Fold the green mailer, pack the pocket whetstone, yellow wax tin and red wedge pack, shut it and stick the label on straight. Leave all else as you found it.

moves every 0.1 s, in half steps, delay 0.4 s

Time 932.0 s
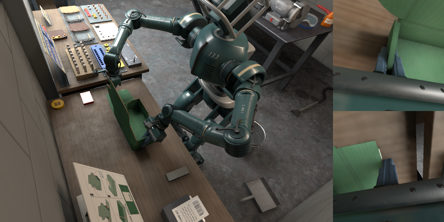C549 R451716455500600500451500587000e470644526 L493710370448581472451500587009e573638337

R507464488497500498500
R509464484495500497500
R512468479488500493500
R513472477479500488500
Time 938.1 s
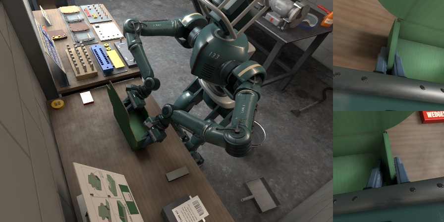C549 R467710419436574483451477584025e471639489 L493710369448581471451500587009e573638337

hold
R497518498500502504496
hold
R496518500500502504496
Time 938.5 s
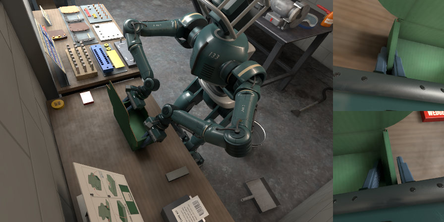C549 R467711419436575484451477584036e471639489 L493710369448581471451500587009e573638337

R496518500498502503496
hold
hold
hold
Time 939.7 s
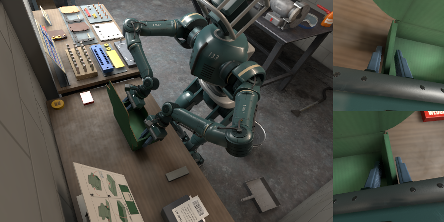C549 R467709418439577482452482586031e470639490 L495705370451583473451500587030e573636337

R519426545503502474500 L577466449511500481500
R508446576508500477500 L578482438510502483509
R499460593509502480500 L573496431508502486500
R494468597507506483508 L569508426504504489509
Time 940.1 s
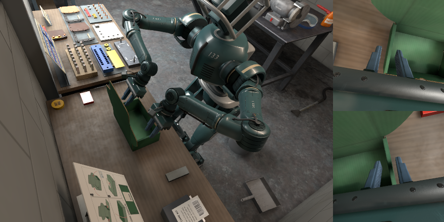C549 R471697420453585477451496587031e469632500 L501688372461590478451500587030e580626336

R487474598501510487500 L567516425503504490500
R484480599498512492511 L566522427504504489510
R481482599497512494500 L561538435504504489500
R481482599495512493505 L552558444506504490509
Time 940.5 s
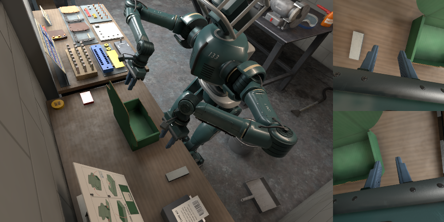C549 R474683434468593481452501587031e469626516 L517683359472595485452499588043e600626333

R482482598496512491500 L530578466505504491500
R483482600496514491505 L514586487502504492500
R482484598497514494500 L503558499500502496500
R482482598497512494506
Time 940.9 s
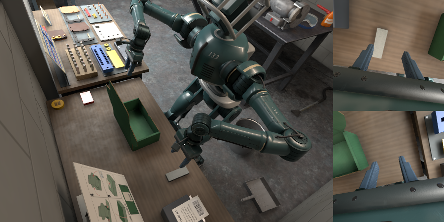C549 R470678457474595482460506591048e475627539 L532689342480597490455500590065e616633334

R484480599496512491500 L499502502500500500500
R485482592498512492500
R490492556497508496500
R496498520
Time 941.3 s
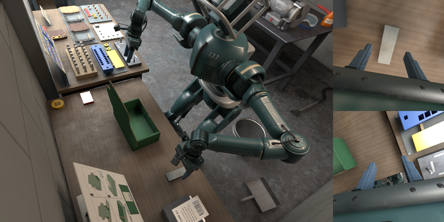C549 R467673478477595480469512594059e487632561 L535704339484598493457500590069e618637334

R499500502
hold
L500502500500500500496
L499514497e496496500
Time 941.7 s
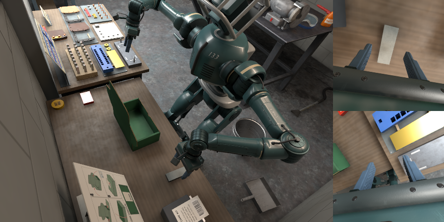C549 R464670493480596479476516596060e500637573 L535703339484598493457500590069e618637334

L500526496500502500496e491496500
L500532496500502500496
L501534498
L500536500500500500496
L500534500
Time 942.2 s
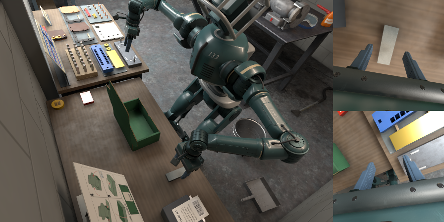C549 R464670493480596479476516596060e501637573 L535704339484598493457500590065e617636334

L500522500500500500496
hold
hold
L500500500500500500496
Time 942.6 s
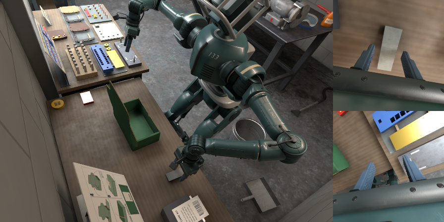C549 R464670493480596479476516596060e501637573 L535712338484598493458500591057e616637333

hold
L500500500500500500496
hold
L500500500500500500496
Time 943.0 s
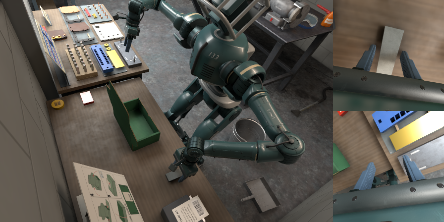C549 R464670493480596479476516596060e501637573 L535715338484598493458500591053e615638333

hold
L500500500500500500496
hold
L500500500500500500496
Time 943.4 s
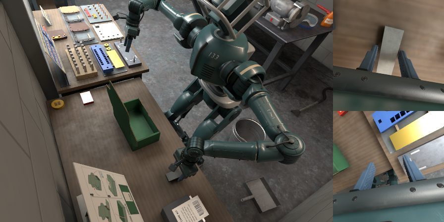C549 R464670493480596479476516596060e501637573 L535715338484598493458500591045e615638333

hold
L500500500500500500496
hold
hold
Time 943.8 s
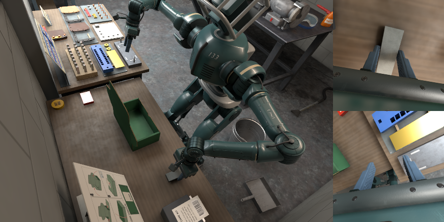C549 R464670493480596479476516596060e501637573 L535715338484598493458500591037e615638333

hold
L500470500
L500440500
L500420500
L498416503500498500500
L484418521500496500500
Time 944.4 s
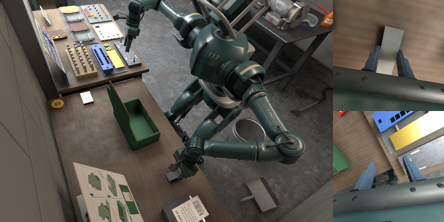C549 R464670493480596479476516596060e501637573 L535714338484599493458500591035e615638333

L467430543
L450452561500496500500e438464493
L442474575500496500500
L438486582500496500500
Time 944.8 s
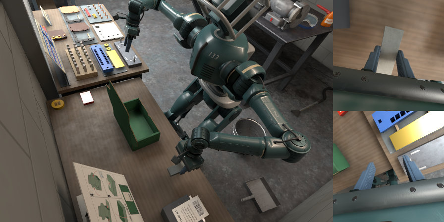C549 R464670493480596479476516596060e501637573 L535699339484598493458500591035e618636334

L436494581500496500500
L431496579500496500500
L430498576502496501500
L427500574e401482525
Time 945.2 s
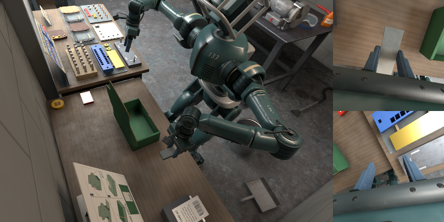C549 R464670493480596479476516596060e501637573 L526688351484598492455500589035e606629333

L427506569502498501500e402486532
L428520560500496500500e407498535
L432538552e416512536
L450558529e440524526
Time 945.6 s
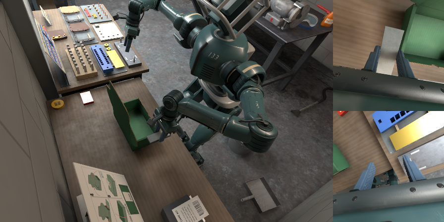C549 R464670493480596479476516596060e501637573 L510687370485599492452500588035e584624335

L470574509
L484576496
L491570495
L496558495
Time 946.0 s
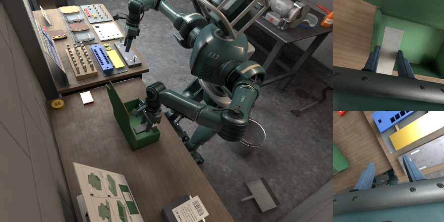C549 R464670493480596479476516596060e501637573 L496692382486599491450500587035e564624343

L499546497
L502524501
hold
L500500500
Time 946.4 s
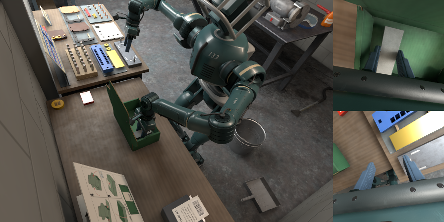C549 R464670493480596479476516596060e501637573 L491709382485599491450500587035e558631345

hold
L500500500500498500510
L500500500500498500506
L500500500500500500500
hold
